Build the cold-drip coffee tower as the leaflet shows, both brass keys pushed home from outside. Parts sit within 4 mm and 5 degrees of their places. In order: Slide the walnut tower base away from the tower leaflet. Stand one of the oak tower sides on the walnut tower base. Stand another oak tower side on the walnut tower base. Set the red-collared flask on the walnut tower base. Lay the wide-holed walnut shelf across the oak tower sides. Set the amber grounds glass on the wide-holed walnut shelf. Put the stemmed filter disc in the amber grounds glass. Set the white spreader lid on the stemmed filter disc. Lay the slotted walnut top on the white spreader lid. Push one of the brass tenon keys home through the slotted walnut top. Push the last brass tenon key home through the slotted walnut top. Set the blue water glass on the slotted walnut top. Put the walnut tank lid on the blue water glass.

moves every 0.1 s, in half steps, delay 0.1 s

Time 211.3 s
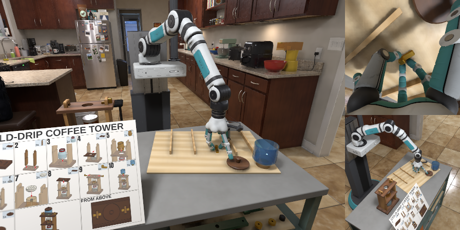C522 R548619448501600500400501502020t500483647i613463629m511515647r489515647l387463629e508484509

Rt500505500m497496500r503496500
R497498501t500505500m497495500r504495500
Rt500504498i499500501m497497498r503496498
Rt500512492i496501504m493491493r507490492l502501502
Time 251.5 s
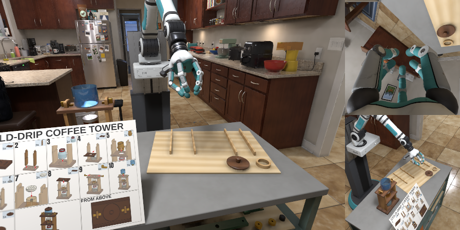C522 R516545414520577439598480506036t500474647i525492647m515521646r485521647l475492647e477439535

R592562499499484502500
R588566506503484502500
R584568511507484504500
R580572518514484507500
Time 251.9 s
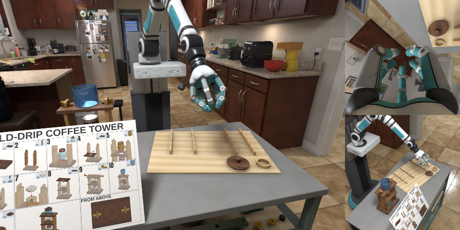C522 R536559414525578443597482517036t500474647i525492647m515521646r485521647l475492647e486447526

R575576521522486510500
R570580525527488513500
R564582526530488516500
R558586525530490516500
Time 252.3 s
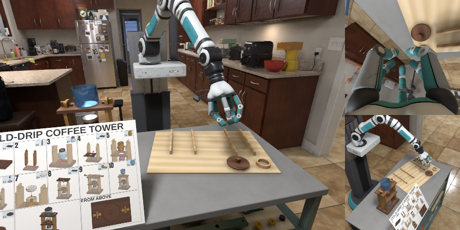C522 R552576419522589459596487524036t500474647i525492647m516521646r485521647l475492647e496459518

R549588521529494515500
R533576515520498509500
R517554507511500505500
R506530502
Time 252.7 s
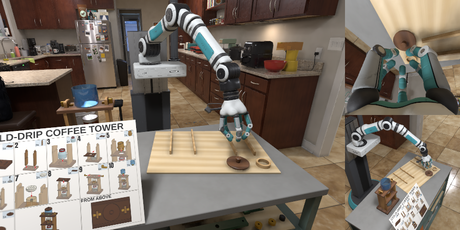C522 R562594423515596477596491526036t500474647i525492647m516521646r485521647l475492647e506477511

R502514501502500501500
hold
hold
hold
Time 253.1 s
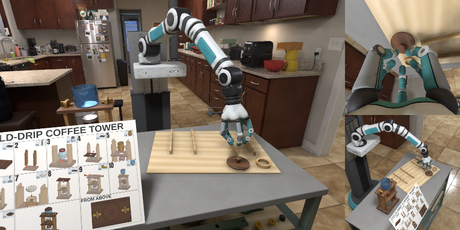C522 R562597423514597478596492525036t500474647i525492647m516521646r485521647l475492647e507482510

hold
hold
R496498499
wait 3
R519488501501498498500
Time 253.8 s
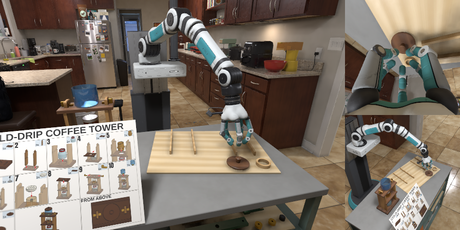C522 R562598423514597478596492525036t500474647i525492647m516521646r485521647l475492647e507482509

R544482499501496498500
R564486498500492500500
R573496496497488501500
R564504495498490499500
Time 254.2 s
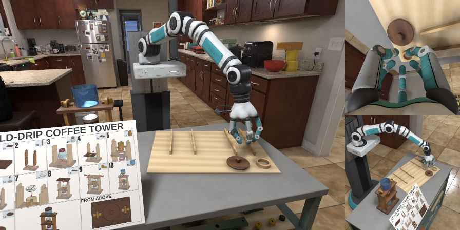C522 R573595422515597479595492530036t500474647i525492647m516521646r485521647l475492647e511486510

R547510495
R527508496501498498500
R513502499
hold
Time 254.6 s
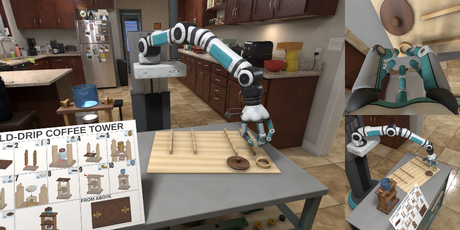C522 R582598421516597480594492533036t500474647i525492647m516521646r485521647l475492647e515497509

R498498503498500499500
hold
hold
R479504503500502500500
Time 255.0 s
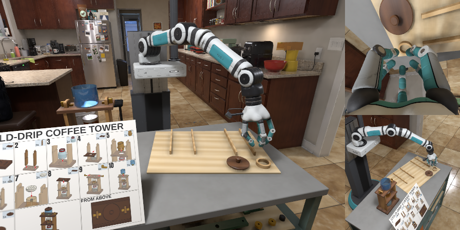C522 R582598421516596479594491533036t500474647i525492647m516521646r485521647l475492647e515497509

R457510503500504500500
R438514502500508500500
R428520502500508500500
R431526502500508500500
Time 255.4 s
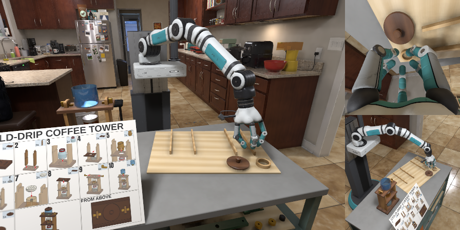C522 R573601421515597479595491529036t500474647i525492647m516521646r485521647l475492647e513493509

R440532500499508502500
R466540497
R490544493
R503542492
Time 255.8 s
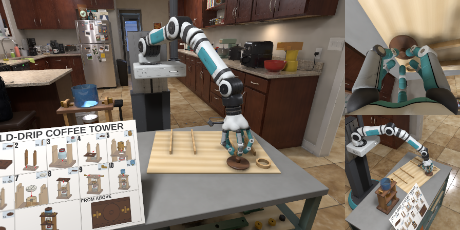C522 R563609420514597478596492526036t500474647i525492647m516521646r485521647l475492647e509491507

R502534494
R499518497
hold
hold
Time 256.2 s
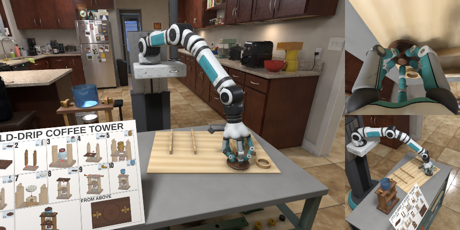C522 R564615419514597478596492526036t500474647i524492646m516521646r485521647l475492647e510498505

R499498502t500502500i499500500m499499500r501498500l502501500
R499500502t500505500i496501500m497496500r503495500l505502500
Rt500508500i492503500m495493500r505493500l508503500
R497496501t500510500i490503501m494492500r507491500l510503500
Rt500505500i496501501m497496500r504495500l506502500
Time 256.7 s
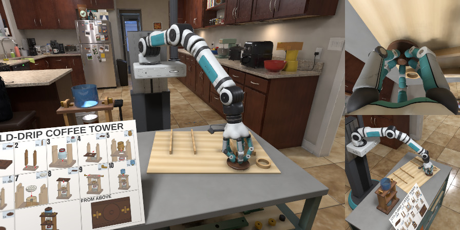C522 R564615419513597478596492526027t500479647i520493646m513518647r487517647l479493647e510498505

Rt500505500i495502500m497496500r503496500l506502500
Rt500505497i492503495m496494496r505492495l508502495
Rt500513492i480506488m489485489r513483487l519506488
R499498502t500519488i473508481m484479482r517476480l526508481
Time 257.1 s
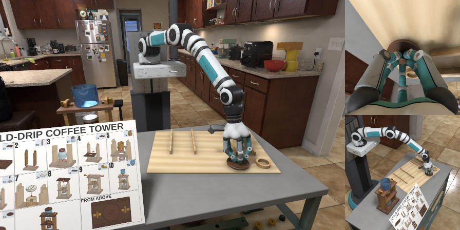C522 R564615419514597478596492526018t500484647i516495648m510514647r490514648l484495648e510498505

Rt500517490i476508483m486481485r515479483l523508484
Rt500518489i475508482m485480484r516478482l524508483
Ri474509481m485480483r516477480l525508482
R499492502t500518488
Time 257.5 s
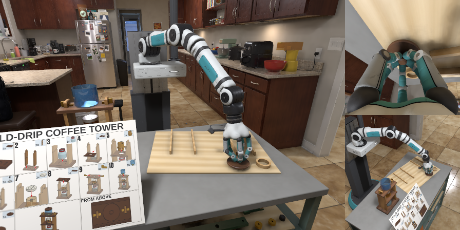C522 R564615419513597478596492526015t500485646i515495646m509512646r491512647l485495646e510498505

R498486503
R496474502t500519488i473509480m484479482r517477480l526509481
R497464501t500520488i472509479m483478481r517476479l527509480
R497460501t500520487i471509478m483477480r518475478
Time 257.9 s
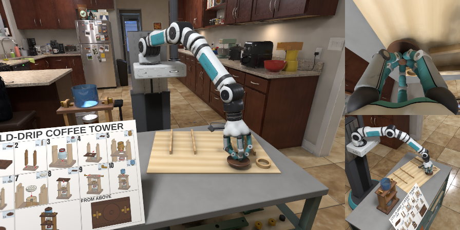C522 R564611419514597478596492526015t500485646i515495646m509512646r491512647l486495646e510496506

R498466503
R498478503
hold
hold
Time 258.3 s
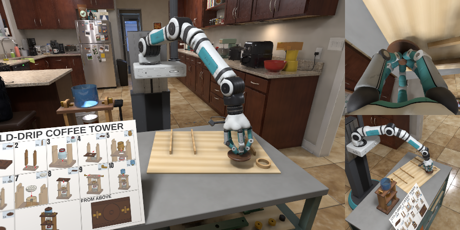C522 R564606419514597478596492526014t500485646i515495646m509512646r491512647l486495646e509492507

hold
R476484503500504500500
R453470505500506500500
R429456505501508498500
R415452508501510498500
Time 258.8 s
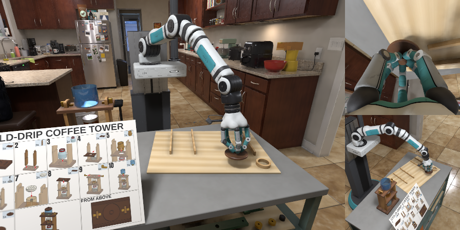C522 R560603419513597477597492523014t500485646i515495646m509512646r491512647l486495646e507487507

R405448508500512500500
R404448510500514500500
R404446510502514501500
R405446508502514501500
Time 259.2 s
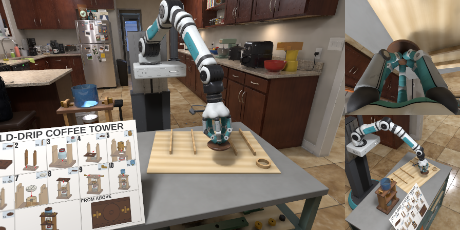C522 R541593421512596476599491515014t500485646i515495646m509512646r491512647l486495646e497472509

R405446508502514501500
R405444508500514500500
R405442508500514500500
R405442508502516501500
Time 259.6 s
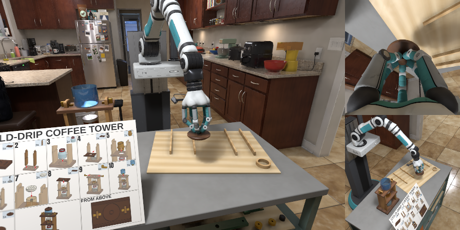C522 R521582422510597476600491505014t500485646i515495646m509512646r491512647l486495646e487459514

R407442510502516501500
R408442508500516500500
R410440509499516502500
R410438509501516503500
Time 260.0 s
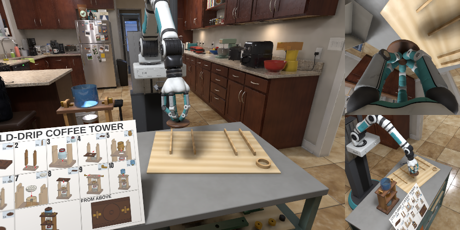C522 R501570424507597475599491493014t500485646i515495646m509512646r491512647l486495646e477450520

R411436507502516501500
R411436507500516500500
R412434508500516500500
R414432510502516501500
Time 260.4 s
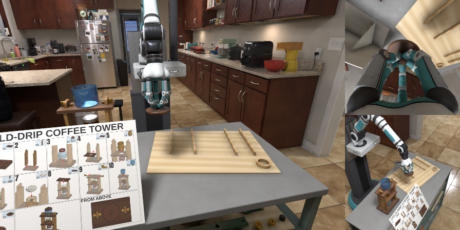C522 R482557425503597474598492481014t500485646i515495646m510512646r491512647l486495646e469442527

R415430508502516501500
R416432506500516500500
R413434507500516500500
R412436508502516501500
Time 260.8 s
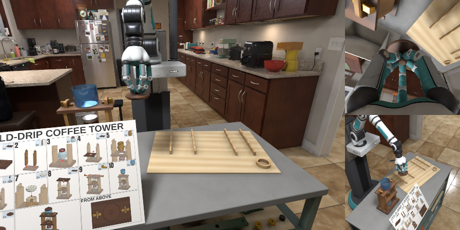C522 R464543426501597474595491470014t500485646i515495646m510512646r491512647l486495646e463438535

R410440509502518501500
R405448508503518499500
R400460510504520501500
R397474510504520501500
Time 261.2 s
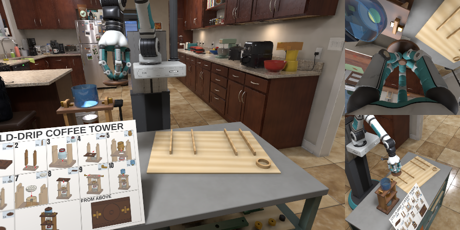C522 R445530428498597476590492458014t500485646i515495646m510512646r491512647l486495646e458436539

R397490510504520501500
R404500510503518499500
R430508508503514499500
R457512507502508501500i471510478m483478481r517475478l527508481
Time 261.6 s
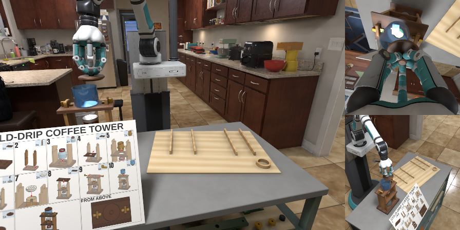C522 R423528430495598479583493445014t500485646i515495646m510512646r491512647l486495646e452437537

R478512504500504500500
R491506503500502500500
hold
hold
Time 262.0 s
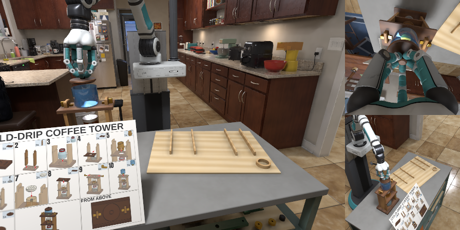C522 R417530430494598480581493442014t500485646i515495646m509512646r491512647l486495646e450438536

hold
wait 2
R502498504
hold
hold
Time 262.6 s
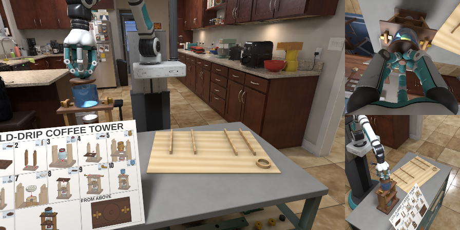C522 R417530430494598480581493442014t500485646i515495646m509512646r491512647l486495646e450438536

hold
R500510500
R498520499
R499524502
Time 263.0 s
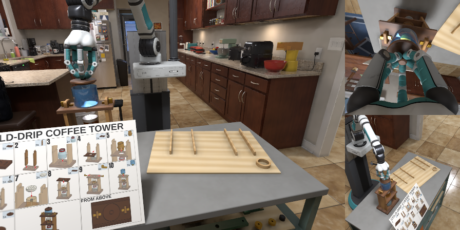C522 R417532430494598480581493442014t500485646i515495646m509512646r491512647l486495646e450438535

R499520502497500501500
R501512503
hold
hold
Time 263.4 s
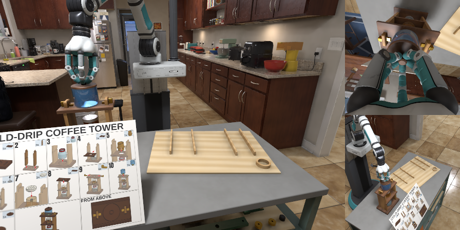C522 R417535430494598479581493442014t500485646i515495646m509512646r491512647l486495646e449439534

Rt501515491i477508484m486483486r514480484l521507486
Rt500505497i492503495m495494496r505493495l508503496
Rt500499500i501500500m501500500r500500501l500499500
Rr500500499
Rm500500499r500500499l500500499
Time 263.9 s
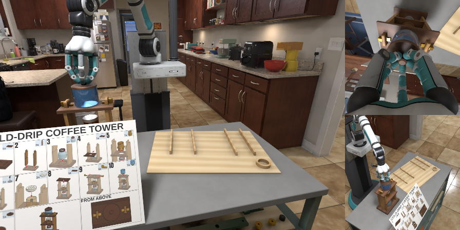C522 R417535430494598479581493442018t500483646i517495647m510514646r490514648l484494647e449439534

Rt500500499i500500499m500500499r500500499l500500499
Rt500497499i502499499m501502499r499502499l498500499
Rt500493500i507498500m504506500r496506500l493498500
Rt500491501i509497500m505508501r494508500l491497500
Rt500494501i506498500m504506501r496506500l493498500
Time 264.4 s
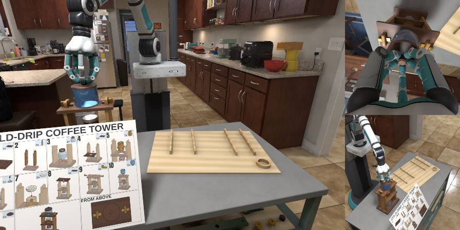C522 R417536430494598479581493442028t500478646i520493646m513517646r487518647l480493646e449439534

Ri505499501r498502500
Ri503499501l499500500
Ri503499501
R499498502i503499501
Ri503499501
R501496503i503499501
hold
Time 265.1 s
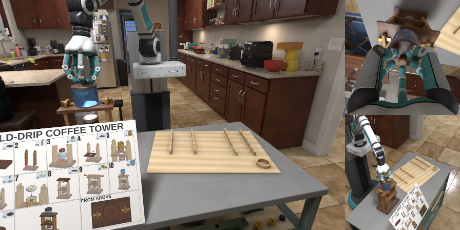C522 R417535430494598479581493442037t500474647i525492646m516522646r484521647l475492646e449439534

Ri502499501
Ri500500501
hold
Ri499500500
R499496502t500498500i501500500m501501500r499502500l498499500
R498478503t500495500i505498500m503504500r497505500l495498501
R498456506t500492500i508497500m505507500r495507500l492497501
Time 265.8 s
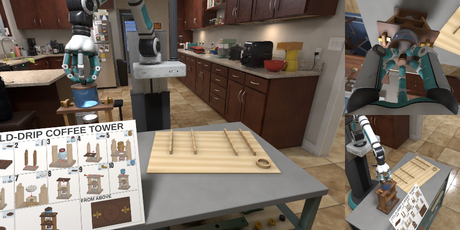C522 R417535430494598480581493442039t500472647i526491647m516522646r484522647l474491646e449439535

R497444522t500490500i510497500m506509500r494509500l490497500
R495446543t500489500i511497500m506509500r493509500l489497500
R492450562t500489500i511497500m507509500r493509500l489497500
R490456575t500489500i511497500m507509500r493509500l489496500
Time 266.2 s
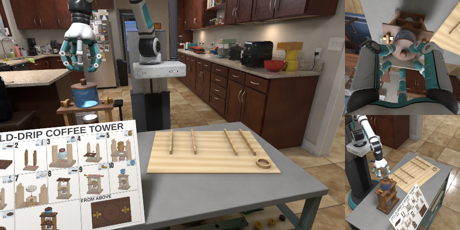C522 R416524436494598479581493442063t500460647i538488647m523532646r477532647l462488647e451435541

R490460580t500492500i508497500m505507500r495507500l492497500
R489462577
R491466567
R493474553m501501500
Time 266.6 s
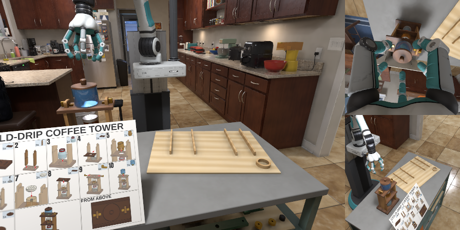C522 R414515452494597479581493442083t500450647i547485647m529540647r471540647l453485647e454429555

R495484533
hold
hold
hold
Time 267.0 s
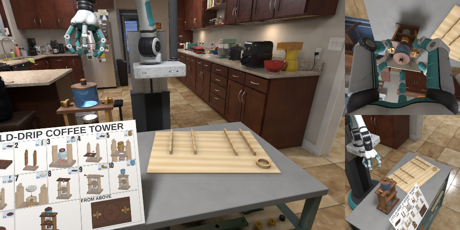C522 R414513457494598479581493442083t500450647i547484647m529540647r471540647l453485647e456428562

hold
hold
hold
hold
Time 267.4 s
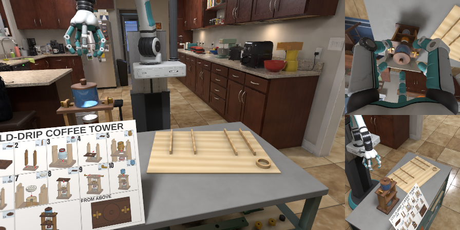C522 R414513457494598479581493442084t500450647i547484647m529540647r471540647l453485647e456428561

hold
hold
hold
hold
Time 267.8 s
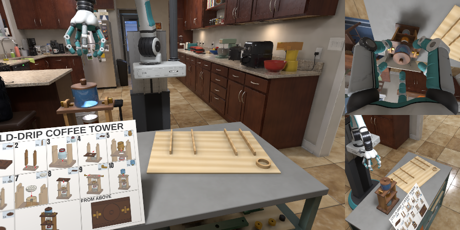C522 R414513457494598479581493442084t500450647i547484647m529540647r471540647l453485647e456428561

done
